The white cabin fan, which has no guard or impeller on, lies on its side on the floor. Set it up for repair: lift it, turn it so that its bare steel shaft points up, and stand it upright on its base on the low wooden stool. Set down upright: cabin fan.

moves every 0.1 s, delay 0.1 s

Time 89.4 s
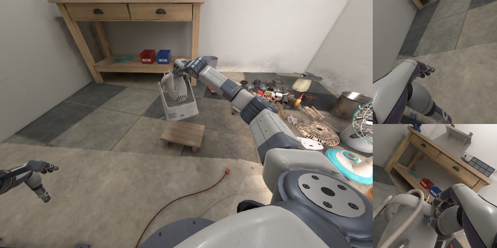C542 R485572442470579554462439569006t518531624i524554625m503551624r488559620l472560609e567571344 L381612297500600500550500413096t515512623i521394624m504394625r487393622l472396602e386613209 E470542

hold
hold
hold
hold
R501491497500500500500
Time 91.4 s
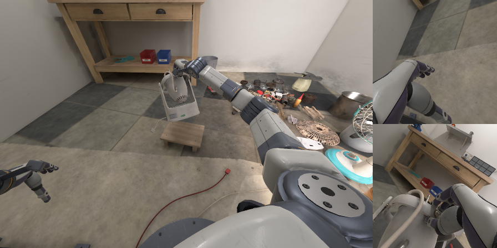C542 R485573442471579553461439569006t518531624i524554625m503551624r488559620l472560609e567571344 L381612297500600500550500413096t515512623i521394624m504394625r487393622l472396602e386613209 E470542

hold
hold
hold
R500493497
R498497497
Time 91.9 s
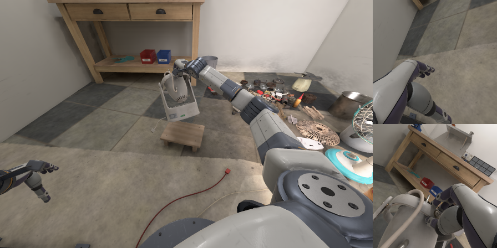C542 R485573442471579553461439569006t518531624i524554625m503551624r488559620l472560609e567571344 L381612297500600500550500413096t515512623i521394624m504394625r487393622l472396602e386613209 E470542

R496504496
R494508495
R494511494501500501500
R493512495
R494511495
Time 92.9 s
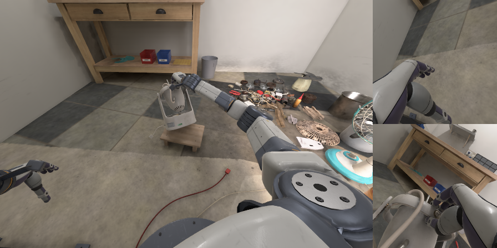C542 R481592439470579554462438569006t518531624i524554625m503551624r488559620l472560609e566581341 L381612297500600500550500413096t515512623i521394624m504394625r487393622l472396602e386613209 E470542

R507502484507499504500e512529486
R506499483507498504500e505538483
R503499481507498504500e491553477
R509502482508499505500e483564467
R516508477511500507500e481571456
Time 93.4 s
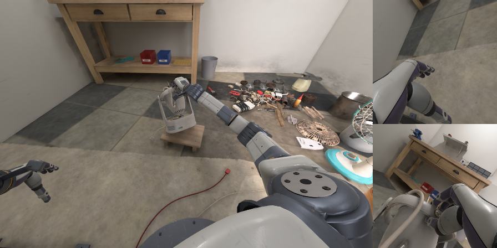C542 R483593432463569562464428559006t518532624i524554625m503551624r488559620l473560609e566602332 L381612297500600500550500413096t515512623i521394624m504394625r487393622l472396602e386613210 E470542

R522513472514500509500e489564449
R521518468515499509500e498553448
R520522469514499509500t501536483i495480490e505541451
R518524471514498509500e508531456
R517526472514498509500e511525458
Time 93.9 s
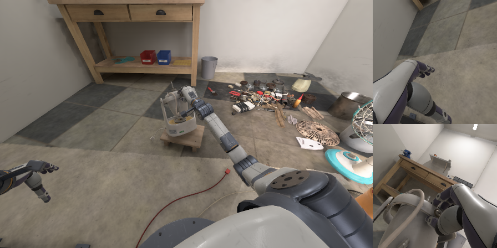C542 R493598418454547576475411539004t519534623i524555625m503551623r488559620l473561609e565625310 L381612297500600500550500413096t515512623i521394624m504394625r487393622l472396602e386613210 E470542

R516527474513498509500
R514528476512498509500
R512528479511498509500
R511528481510498508500e504509477
R510528483509498508500t501533484i496481491r500497499e502507482
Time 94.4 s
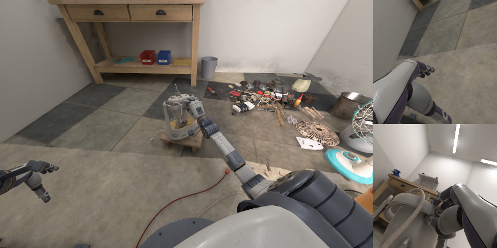C542 R500606407448522582487402518003t519534623i524554624m503551623r488559620l473562609e571632295 L381612297500600500550500413096t515512623i521394624m504394625r487393622l472396602e386613210 E470542

R509524485509498507500
R508520486508498507500
R507522487506498506500
R505519490504499505500
R503516493501499503500i500479490m502490495
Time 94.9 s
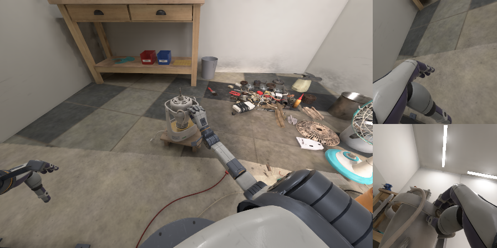C542 R504612401445503583497400502004t517535623i519556625m502553624r487559620l471562609e571633291 L381612297500600500550500413096t515512623i521394624m504394625r487393622l472396602e386613210 E470542

R501513496
hold
R500510498
hold
hold
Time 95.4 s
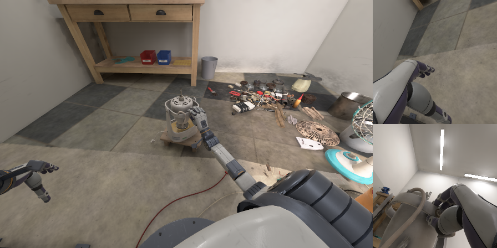C542 R504613401444501583499400500004t517535623i521555625m502552624r487559620l472562609e571633291 L381612297500600500550500413096t515512623i521394624m504394625r487393622l472396602e386613210 E470542

hold
hold
Rt501532485i498480490
R500512498t501526489i498484493m502492496l501496499
R500509497t500510497i499494498m501497499r500499500l500499500
R500505497t500499500i500501500m500501500r500501500l500501500
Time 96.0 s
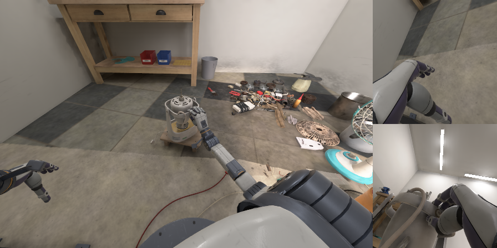C542 R504613401444501583499400500005t517534623i520556625m502553624r487559620l472562609e571633291 L381612297500600500550500413096t515512623i521394624m504394625r487393622l472396602e386613210 E470542

R501501497t500498500i501502500m500503500r500503500l500503500
R501498497498500500500t500496500i500504500m499504500r500505500l500503500
R501497496t499486500i500516500m499519500r500516500l500511500
R501499497t498473499i500526500m498529500r499522501l499523500
R501501497t498467498i500527500m501525501r499524500l500523499
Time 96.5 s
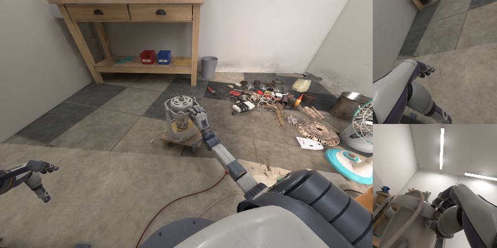C542 R505611400444502583499400501031t517521624i521568625m501566625r487572621l472572610e572633289 L381612297500600500550500413096t515512623i521394624m504394625r487393622l472396602e386613210 E470542

R501503497t499482499m501514501r501514500l501513499
R502502495t499498500m503509500r501507500l502503499
R504502494t500506501m502506500r501502500l501502499
R507501490i500501500l500503499
R511501484
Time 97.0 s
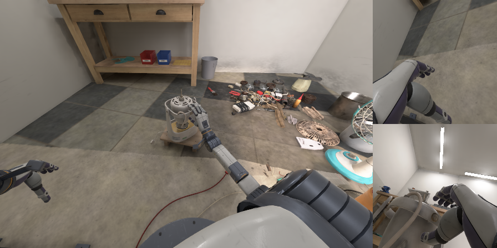C542 R506611397444503583499400503073t515502624i521590625m504590625r487591622l473589609e574634286 L381612297500600500550500413096t515512623i521394624m504394625r487393622l472396602e386613210 E470542

R516500475
R521498468
R524495463
R525493463
R521493468
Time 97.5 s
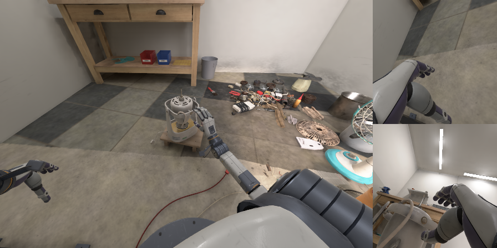C542 R515610384444503583498400503073t515502624i521590625m504591625r487591621l472593608e584632271 L381612297500600500550500413096t515512623i521394624m504394625r487393622l472396602e386613210 E470542

R516494476
R508497487
R503499495
hold
hold
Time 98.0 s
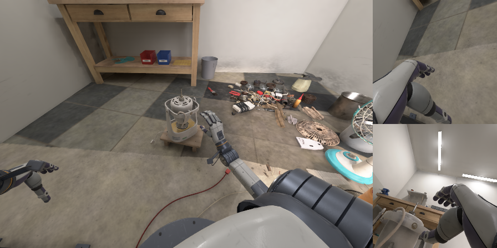C542 R521608375444503583498400503073t515502624i521590625m504591625r487591621l472593608e588631265 L381612297500600500550500413096t515512623i521394624m504394625r487393622l472396602e386613210 E470542

hold
hold
R501502500
R501504501
R501505501
R500504501
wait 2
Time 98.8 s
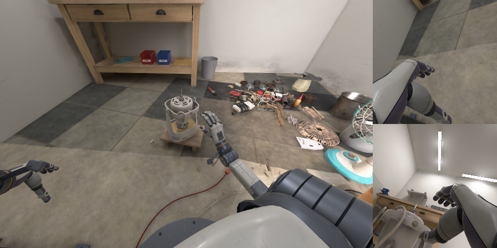C542 R521610376444503583498400503073t515502624i521590625m504591625r487591621l472593608e588631265 L381612297500600500550500413096t515512623i521394624m504394625r487393622l472396602e386613210 E470542

hold
hold
hold
hold
hold
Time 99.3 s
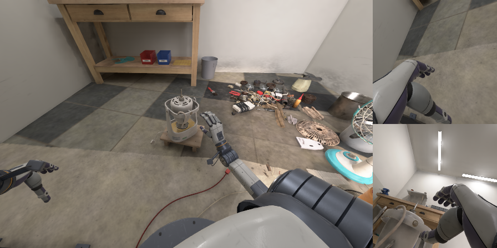C542 R521610376444503583498400503073t515502624i521590625m504591625r487591621l472593608e588631265 L381612297500600500550500413096t515512623i521394624m504394625r487393622l472396602e386613210 E470542

hold
hold
hold
hold
hold
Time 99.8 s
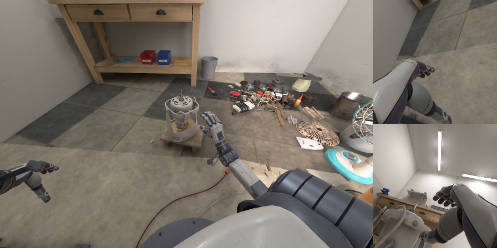C542 R521610376444503583498400503073t515502624i521590625m504591625r487591621l472593608e588631265 L381612297500600500550500413096t515512623i521394624m504394625r487393622l472396602e386613210 E470542

done
